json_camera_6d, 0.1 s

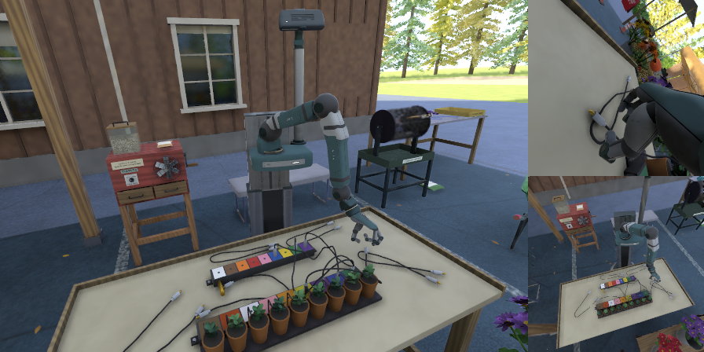R 417 284 1054, -7 99 8, 91 9 -41, 27, tips 16 18 106, 16 75 107, 6 44 74. Base. Camera 712, -5 -93 -37
{"arm": {"position": [0.417, 0.284, 1.054], "rotation": [0.418, -0.041, 0.908, 0.906, 0.093, -0.413], "gripper": 0.027, "thumb": [0.016, 0.018, 0.106], "index": [0.016, 0.075, 0.107], "middle": [0.006, 0.044, 0.074]}, "base": [0.000, 0.000, 0.000]}

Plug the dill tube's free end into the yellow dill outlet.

{"arm": {"position": [0.417, 0.284, 1.055], "rotation": [0.418, -0.039, 0.908, 0.906, 0.095, -0.413], "gripper": 0.026, "thumb": [0.017, 0.020, 0.106], "index": [0.017, 0.072, 0.107], "middle": [0.006, 0.043, 0.074]}, "base": [0.000, 0.000, 0.000]}
